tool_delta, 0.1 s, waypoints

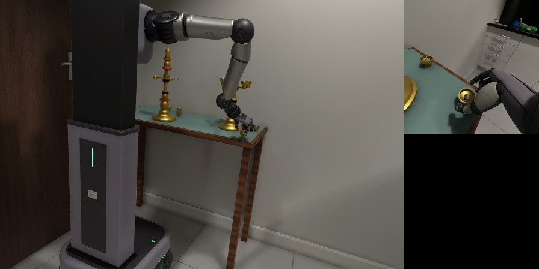R 228 283 1248, 13 81 57, 97 1 -23, 35, tips 13 7 105, 13 72 105, 5 36 62, -8 34 56. Base. Camera 1089, 2 25 97, 100 -10 0

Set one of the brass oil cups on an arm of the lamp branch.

R499501501500500500499t500501500i500500500m500500499r500500499
